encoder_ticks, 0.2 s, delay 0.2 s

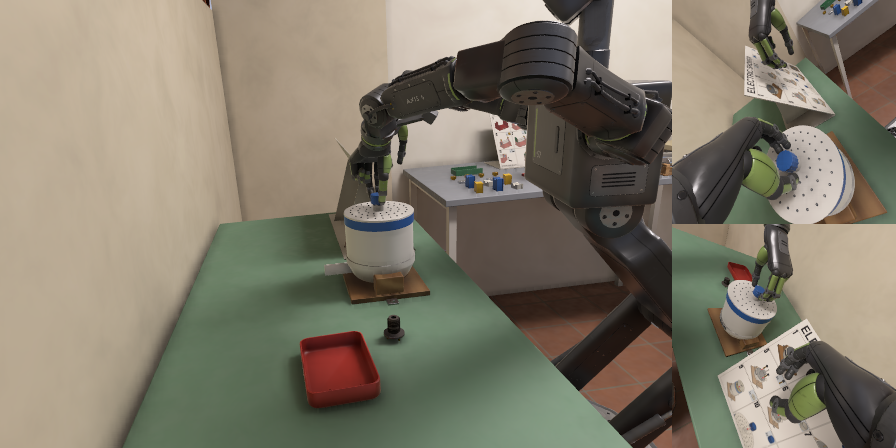R joints 105 65 -88 121 94 -63 15, 430 -183 231, 0 1 -100, 73 69 1, 32, tips 15 23 124, 24 70 126, 6 71 125, -10 41 66, -21 39 59. L joints 119 36 -119 96 133 -46 -35, 484 71 205, 0 0 -100, -23 97 0, 37, tips 15 -21 124, 24 -73 125, 6 -73 125, -10 -40 65, -22 -39 59. Torso joints 393. Base. Camera 519 1033 457, 6 -95 -31, -100 -4 -7
3245,2785,1042,3420,3121,1326,2219,32,15,23,124,24,70,126,6,71,125,-10,41,66,-21,39,59,3405,2454,700,3135,3567,1524,1645,37,15,-21,124,24,-73,125,6,-73,125,-10,-40,65,-22,-39,59,393,0,0,2048

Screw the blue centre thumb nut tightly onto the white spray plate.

3244,2784,1042,3419,3119,1327,2219,32,14,23,124,24,70,126,6,71,125,-10,41,66,-22,40,59,3648,2317,409,3292,3401,1821,2249,37,15,-22,124,24,-73,125,6,-74,125,-10,-41,66,-21,-39,60,394,0,0,2048
